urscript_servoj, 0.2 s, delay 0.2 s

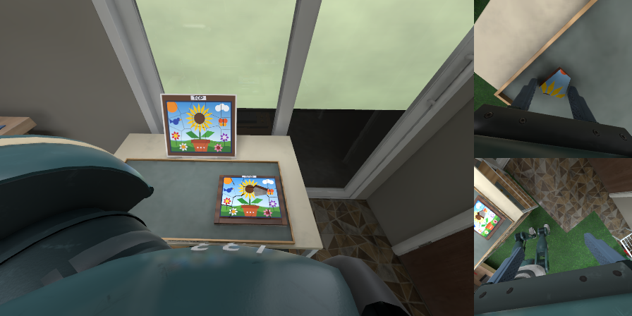R joints -9 132 34 100 -45 99 -150, 362 -316 1281, 0 0 -100, 0 -100 0, 110. L joints 51 112 -114 100 -79 29 44, 99 597 803, 0 0 -100, 92 -40 0, 57. Torso joints 441. Base. Head 32 46. Camera 98 43 1370, 59 37 -72, 53 -85 0
servoj([-0.1621, 2.3022, 0.5986, 1.7421, -0.7849, 1.7353, -2.6130]) # right
rq_move(0) # right
servoj([0.8842, 1.9539, -1.9826, 1.7425, -1.3836, 0.4992, 0.7734]) # left
rq_move(122) # left
set_torso([0.441])
set_base([0.000, 0.000, 0.0000])
set_head([0.5574, 0.8023])

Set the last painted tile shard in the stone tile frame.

servoj([0.8848, 1.9508, -1.9795, 1.7376, -1.3784, 0.5082, 0.7698]) # left
rq_move(162) # left
set_base([0.000, 0.000, 0.0001])
set_head([0.5561, 0.8013])
